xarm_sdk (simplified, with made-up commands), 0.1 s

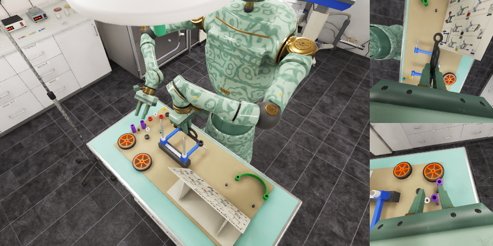R 525 -255 115, 70 12 -70, 18 -98 0, 33. L 508 65 266, -3 10 -99, 100 -1 -3, 9. Base. Camera 878 424 958, -44 -44 -78, -69 73 -2
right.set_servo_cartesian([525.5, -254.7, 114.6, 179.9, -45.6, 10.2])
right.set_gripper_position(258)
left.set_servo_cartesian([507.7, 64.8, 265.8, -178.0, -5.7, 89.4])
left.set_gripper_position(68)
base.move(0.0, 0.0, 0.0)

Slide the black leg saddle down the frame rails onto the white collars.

right.set_servo_cartesian([525.6, -254.7, 114.9, 179.9, -45.6, 10.2])
left.set_servo_cartesian([518.3, 22.9, 286.2, -180.2, -4.6, 90.1])
left.set_gripper_position(0)
base.move(0.1, 0.0, 0.0)
